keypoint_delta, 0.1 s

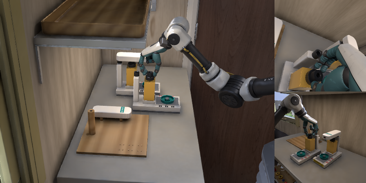R 61 553 1220, 1 100 1, -91 1 42, 26, tips 15 26 124, 24 67 125, 6 66 125, -9 40 60, -21 39 55. Base. Camera 715, 1 47 88, 100 -2 0

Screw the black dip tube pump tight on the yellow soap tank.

R501500500506500521489500477t500500500i500499500m501501500r499499503l500500502 B500500500
